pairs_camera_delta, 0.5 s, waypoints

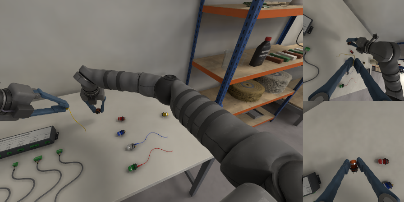R -295 46 748, -15 56 81, 98 -3 20, 23. L -325 19 497, 31 11 94, 66 -74 -13, 3. Camera 589, 0 -78 -62

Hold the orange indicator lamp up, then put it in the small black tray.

R: position x=+49 y=-1 z=-56 rotation rx=-19.7 ry=+18.1 rz=+26.4 grip=-23 | L: position x=+0 y=+0 z=+0 rotation rx=+0.0 ry=+0.0 rz=+0.0 grip=-3
